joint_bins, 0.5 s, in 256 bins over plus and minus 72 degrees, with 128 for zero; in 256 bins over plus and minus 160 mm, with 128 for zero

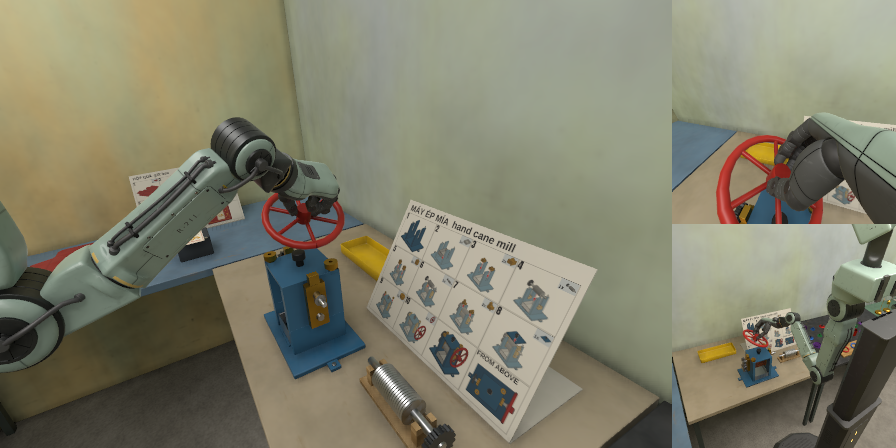R joints 6 -2 125 29 -77 19, 556 107 315, 11 60 -79, 99 -11 5, 21, tips 24 32 149, 30 72 149, 6 72 149, -13 51 68. Torso joints 821. Base. Camera 261 -510 553, 47 79 -38, 83 -54 -10

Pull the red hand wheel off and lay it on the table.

88 143 117 79 119 150 13 125 128 128 128 128 128 128 128 128 128 128 128 128 128 128 128
